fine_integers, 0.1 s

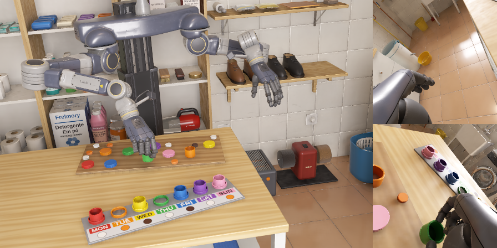R 507 -229 44, 0 0 -100, 99 12 0, 18, tips 17 23 107, 17 69 108, 6 44 69, -10 40 61, -21 40 55. L 462 279 113, 0 0 -100, -100 1 0, 96, tips 15 12 123, 21 -106 124, 4 -106 125, -13 -107 122, -28 -104 102. Base. Camera 1666 -649 691, -82 41 -40, 47 88 -7
50657,-22860,4360,20799,23537,-53,1839,1728,2278,10666,1737,6852,10766,637,4381,6853,-968,4041,6052,-2095,3985,5486,46225,27867,11291,22152,-22271,-53,9600,1506,1199,12309,2109,-10567,12423,401,-10620,12530,-1254,-10690,12154,-2814,-10437,10222,0,0,0

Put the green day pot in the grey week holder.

55773,-24121,4590,21212,23177,-66,369,1708,2865,10467,1846,6212,10590,637,4381,6649,-971,4044,5827,-2087,3988,5333,46283,27852,11248,22146,-22268,-61,9600,1506,1199,12309,2109,-10567,12423,401,-10620,12530,-1254,-10690,12154,-2814,-10437,10222,4,0,0
